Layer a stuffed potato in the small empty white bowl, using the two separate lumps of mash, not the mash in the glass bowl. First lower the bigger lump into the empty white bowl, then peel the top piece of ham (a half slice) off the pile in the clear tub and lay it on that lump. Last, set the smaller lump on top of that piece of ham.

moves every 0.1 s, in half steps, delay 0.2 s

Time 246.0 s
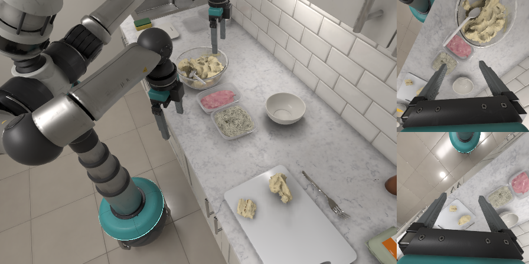C552 R475631360500600501535500594080e426582316 L510634453500600500535500594080e451588481

hold
R494500488 L504500488498492499500
R483498471 L508502467495480497500
R470496445 L515504433488462492500
R458492423 L524506402485444487500
R450492410 L528508386480432486500
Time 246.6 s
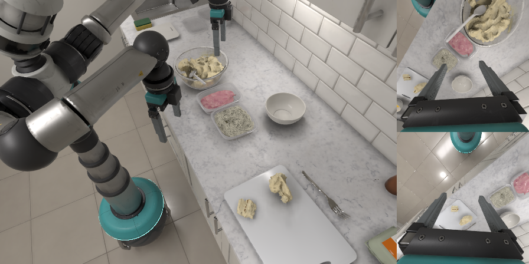C552 R472630354500600500535500594080e423582310 L512635446503600496521503598080e452587479

R446492405e430504432 L532508376476426489500e520482460
R446492405 L533508375471426490500e521480456
R445492407 L533506375468426493500e523484453
R447492408 L532506376465426495500e524486448
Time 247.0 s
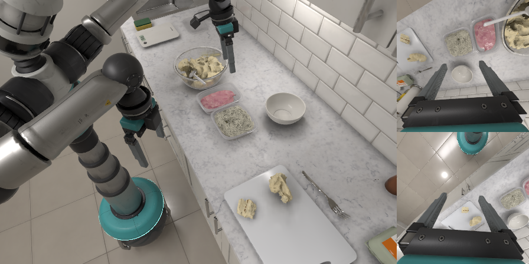C552 R462629337500600501535499594080e412583298 L519636424515598487476516596080e456585474

R449492409 L533506375463428497500
R456494423 L530506375462430498500
R470496445 L532504376458432500500
R484496467 L535504376456432501500
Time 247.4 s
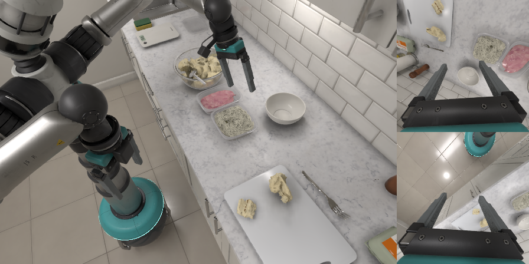C552 R451627317500600501535499594080e397587287 L526638397529592476433538564080e461582462

L534506373453434504500e516494421
R499500497 L532504379452438506500
L531504385452442506500
L527502404459452506500
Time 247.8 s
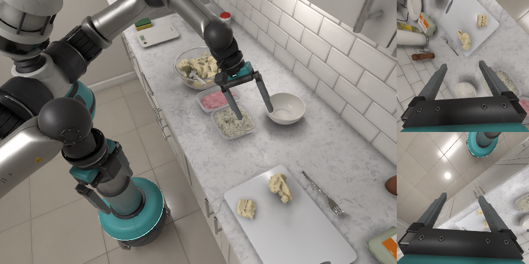C552 R448627311500600501535499594080e391588284 L533639370542583465413548510080e466581446

L519502433471466504500e498498440
L512500462482480502500e493490461
Le495492482
L503498499
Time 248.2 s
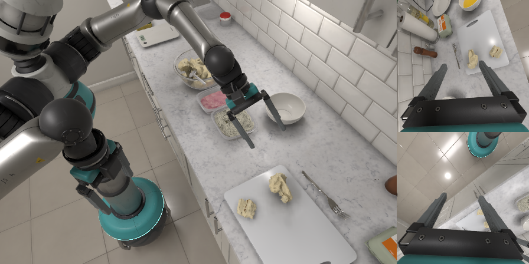C552 R448627311500600501535499594080e391589284 L538640351552575458415542469080e467581429

hold
hold
R500504500 L500504500
R499516502e500512500 L500514500e500514500
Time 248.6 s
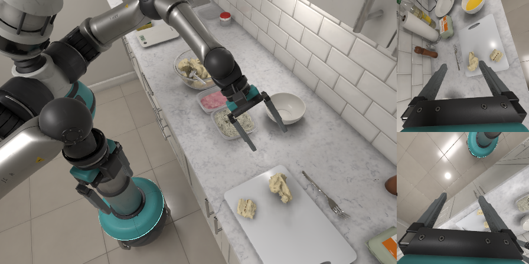C552 R448627311500600501535499594080e391589284 L539639351552574458415542468080e467581428

R500530500e499528502 L500530500e500530500
R500542500e500540500 L500544500e500542500
R500552500e499546497 L500552500e501546498
R500548500e500544500 L500548500e500544500
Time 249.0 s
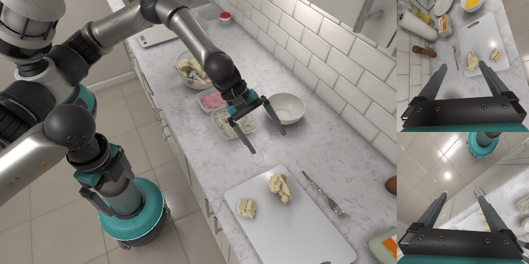C552 R448632311500600501535499594080e391592284 L539644351552574458415542469080e467584428

R500546500e500544500 L500546500e500544500
R500542500e500542500 L500542500e500542500
R500542500e500544500 L500542500e500542500
R500542500e500542500 L500542500e500542500
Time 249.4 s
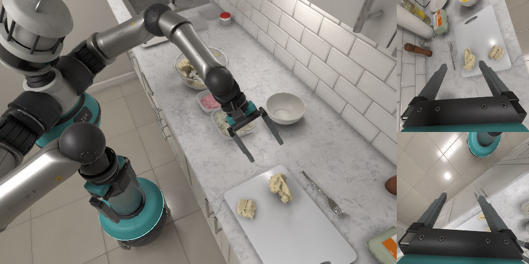C552 R448642311500600501535499594080e391601284 L539655351552574458415542469080e467593428

R500540500e500540500 L500540500e500540500
R500538500e500540500 L500538500e500540500
R500538500e500540500 L500538500e499540502
R500532500e502538501 L500532500e499538502
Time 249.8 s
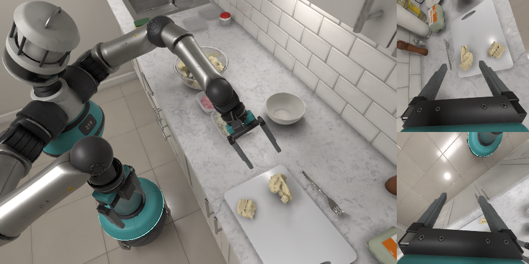C552 R448651311500600501535499594080e391610284 L539664351552574458415542469080e467603428

R500518500e502524504 L502518501e499526502
hold
L500498500
hold
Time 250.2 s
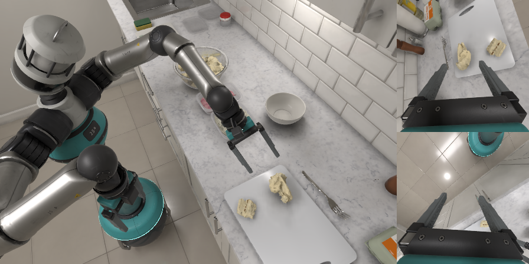C552 R448657311500600501535499594080e391618284 L539669351552574458415542469080e467610428

hold
hold
L506516495
L515532489
L528552480
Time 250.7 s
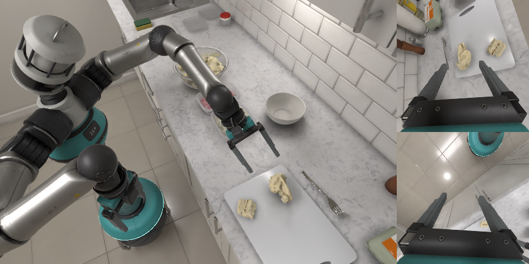C552 R448656311500600501535499594080e391618284 L539669351552574458415542469080e467610428

L534564475
L534564475
L531554476
L530548474
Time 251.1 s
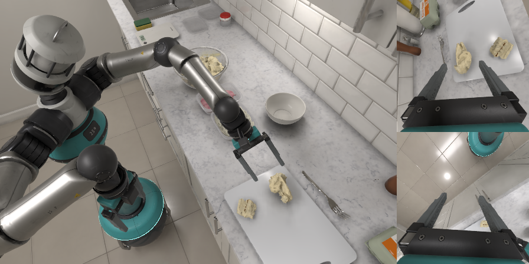C552 R448657311500600501535499594080e391618284 L544679348552575458415542469080e470619422

L529542476498500499500
L525536478
L519526484498500499486
L508516491
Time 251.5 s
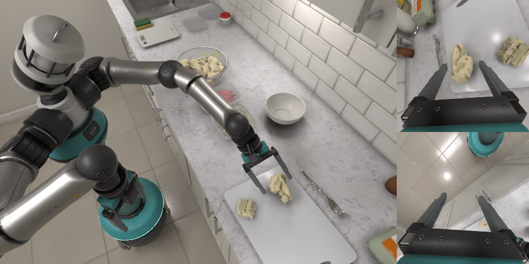C552 R448657311500600501535499594080e391618284 L551690343552575458415542469080e471633412

L504508498500500500476
hold
L500504500501500498486
L500502500
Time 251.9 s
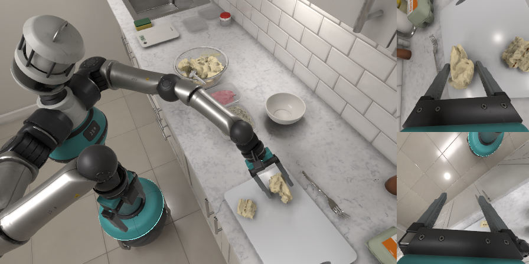C552 R448657311500600501535499594080e391618284 L553694341552574458415542469059e469640407

L500502500500500500493
hold
L500502500500500500495
L500500500
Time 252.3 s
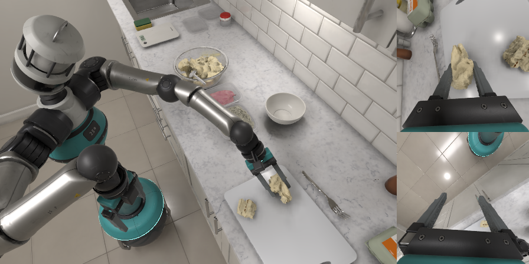C552 R448657311500600501535499594080e391618284 L553694341552574458415542469041e469640407

hold
L500498500
L499496502500500500495
L501484506
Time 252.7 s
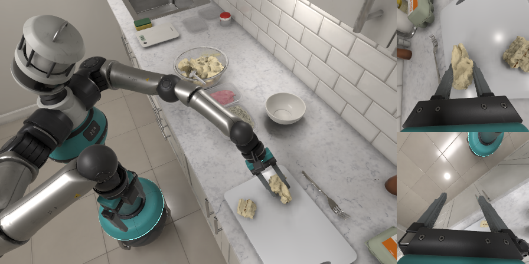C552 R448657311500600501535499594080e391618284 L553694341552574458415542469038e469640407

L502468511
L506448516
L506438519
L505446518
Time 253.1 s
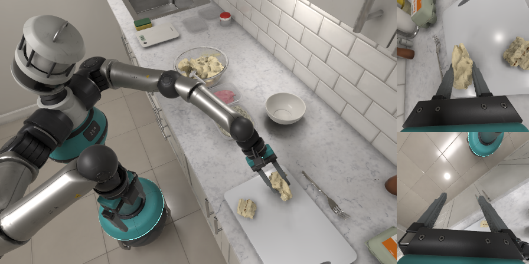C552 R448657311500600501535499594080e391618284 L554690342552574458415542469035e470637409

L504462512
L501482506
L502492501
hold
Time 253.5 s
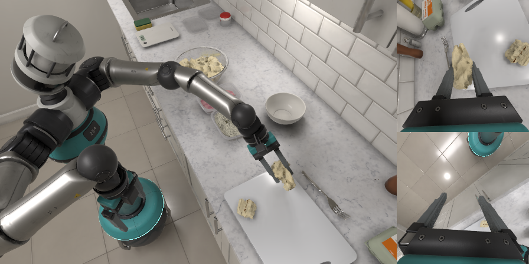C552 R448657311500600501535499594080e391618284 L555680345552574458415542469035e470632412

hold
L504496519503496499500e502486511
L511492544504494498500e506474531
L519486574505490496500e508466549
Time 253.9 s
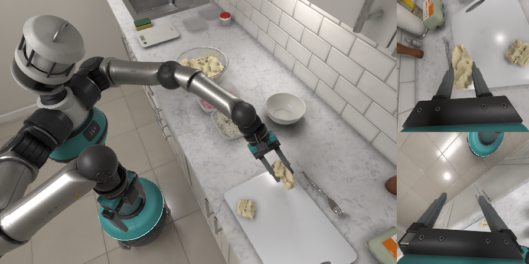C552 R448657311500600501535499594080e391618284 L555680346552574458415542468035e470631413

L525486595508486496500e508466559
L528484604509486497500e504470561
L528484607511486495500e503480563
L528488607511486495500e502494564
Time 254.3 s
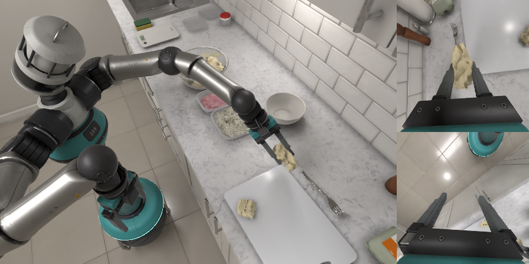C552 R448656311500600501535499594080e391618284 L559677363557575467419546464035e471625422

L528488607509484494500e501498562
L529492610509484494500e497500561
L527496609509486494500e497504557
L528500607508486491500e500510553
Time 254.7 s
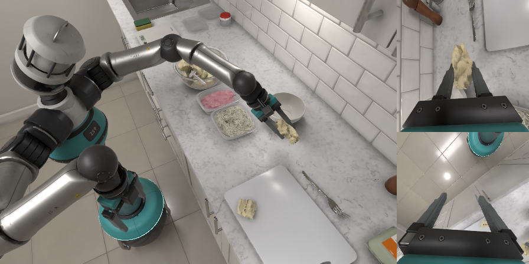C552 R448657311500600501535499594080e391618284 L565674389564574480426553458035e471622439

L528502607508484491500e496514551
L527502606507486493500
L526502600507486493500
L520500577507490493500
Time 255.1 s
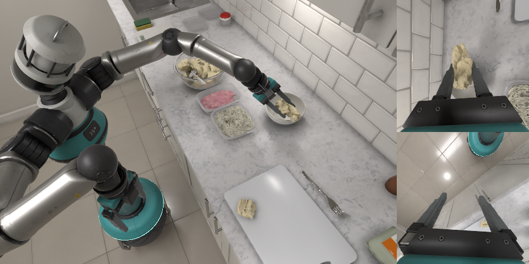C552 R448657311500600501535499594080e391618284 L570675412569571492434559454035e470625450

L513502552505492496500
L506500526
hold
L500498500501500498500
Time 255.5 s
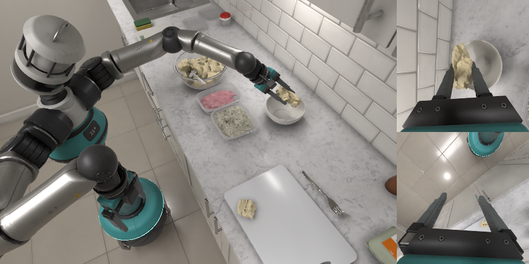C552 R448657311500600501535499594080e391618284 L573675425572570498438562452035e469626454

hold
hold
L501514498
L504532498
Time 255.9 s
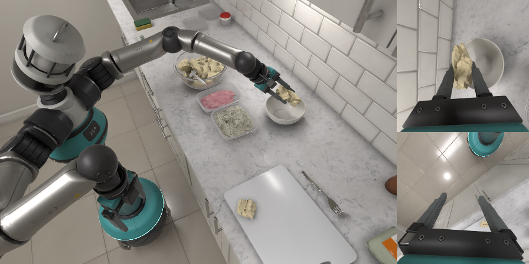C552 R448657311500600501535499594080e391618284 L573675425572569499439563452035e469626454

L505544496
L507546497
L504542498
L501532498e502524501
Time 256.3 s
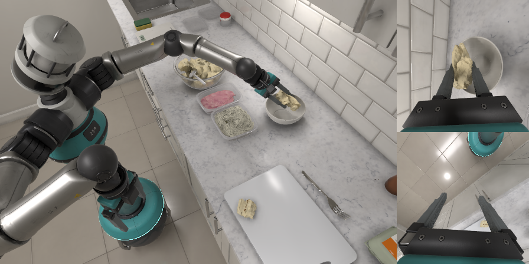C552 R448657311500600501535499594080e391618284 L574682425572569499439563452034e470629453

L500522500e503522502
L501520503e502516501
L501512503e502510501
L500504500
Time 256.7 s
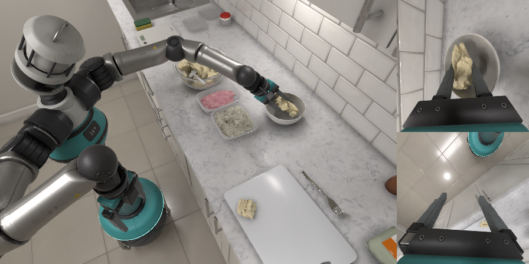C552 R448657311500600501535499594080e391618284 L575689424572569499439563452034e471634453

hold
hold
L503494502500500500513
L505490506500500500526
L505488506
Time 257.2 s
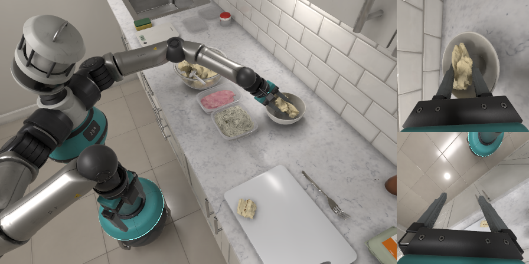C552 R448657311500600501535499594080e391618284 L575690424572569499439563452034e471636453

L503486507500500500519
L493476507
L481468506
L474462506
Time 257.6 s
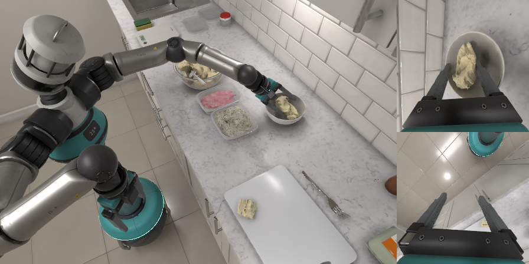C552 R448657311500600501535499594080e391618284 L576688426572569499439563452063e471635453

L468458507
L463448504502502501500
L462446503506508502494
L463464508525526505500e481472528
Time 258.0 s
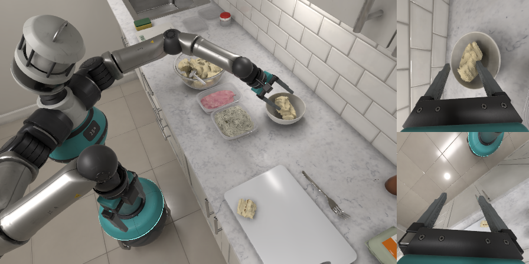C552 R448657311500600501535499594080e391618284 L569679427572569499439563452064e467629462

L464488514545548509488e484480523
L465502515556560510500e486486520
L466508518561566510494e489490516
L467510516560568512500e491494513
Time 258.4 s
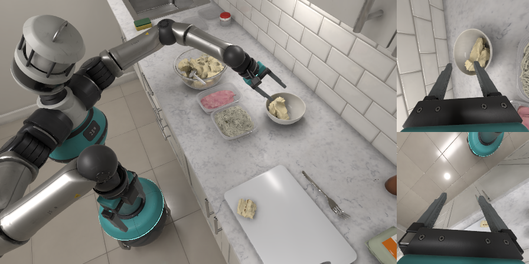C552 R448657311500600501535499594080e391618284 L562672428569572498430567477052e464625466

L469510517558570511494e491494513
L469510517555572511500
L468510519555574511494
L466510518554576510500
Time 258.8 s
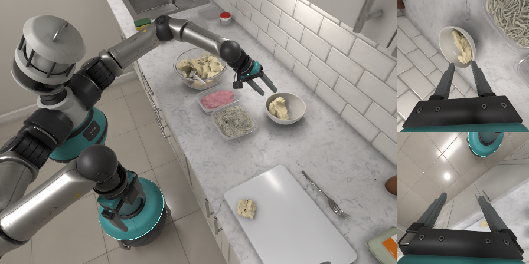C552 R448657311500600501535499594080e391618284 L555674432562579498429557541040e462623470

L466508518551576511494
L469508517548576511500e494494508
L469510517547578513494e492492509
L469510517545580512500
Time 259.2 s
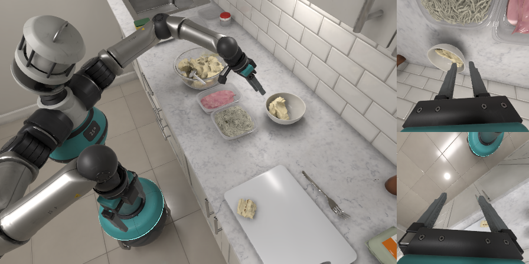C552 R448657311500600501535499594080e391618284 L548676436553585498463525590028e459624473

L468510519543578512500
L466510518541580511500
L467508516538584512500
L467508516537584513500e492498509
